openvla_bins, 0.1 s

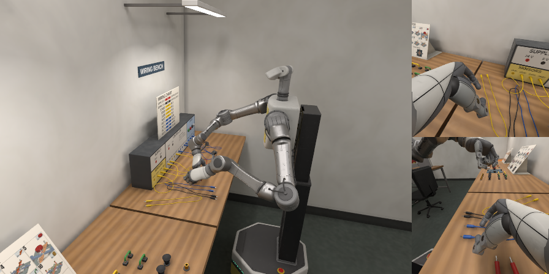R 3 246 1678, 54 84 10, -39 35 -85, 12, tips 16 30 122, 18 71 124, 7 47 80, -11 43 71. L -73 238 1420, -22 53 82, 94 -11 33, 13, tips 16 -31 122, 18 -71 123, 6 -47 80, -11 -43 71. Base. Camera 932, 2 -93 -37

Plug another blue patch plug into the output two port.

128 138 129 127 117 124 30 128 128 128 128 128 128 128 128 128 128 128 128 128 128 128 128 128 128 29 128 128 128 128 128 128 128 128 128 128 128 128 128 128 128
